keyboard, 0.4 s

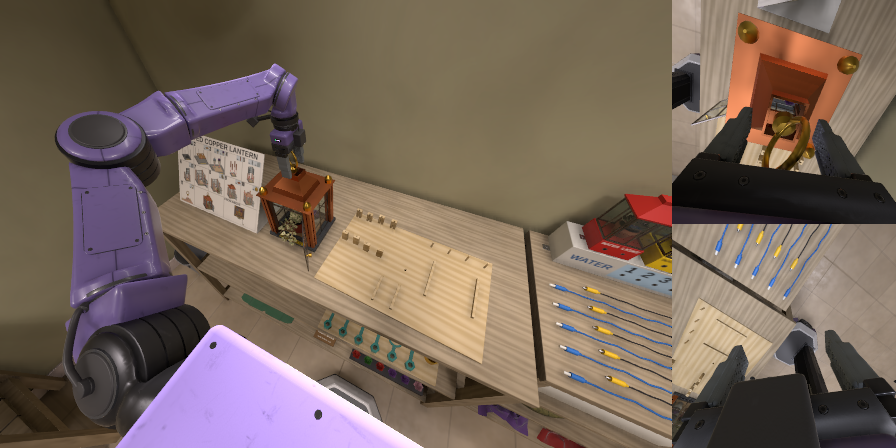R 612 293 82, 0 100 0, 32 0 -95, 94. L -128 402 565, 0 100 0, 34 0 94, 72. Base. Head 26 50. Camera 692, 0 77 64, 100 0 0

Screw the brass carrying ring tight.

L> s1 x40
